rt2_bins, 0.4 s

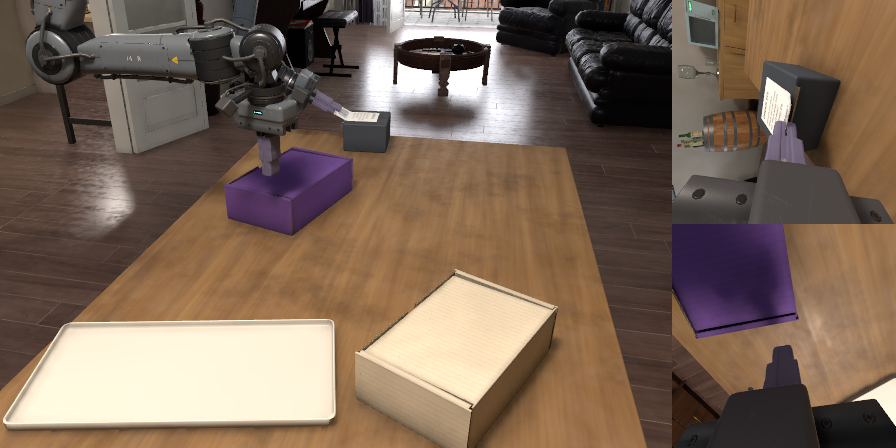R 307 -144 144, 1 0 -100, 100 -2 1, 0. L 155 370 93, 84 29 -46, -44 -15 -89, 0. Base. Camera 902 -964 552, -43 77 -46, 87 49 -1

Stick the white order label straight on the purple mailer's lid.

0 128 128 128 128 128 128 255 131 129 137 128 128 128 255 128 128 128
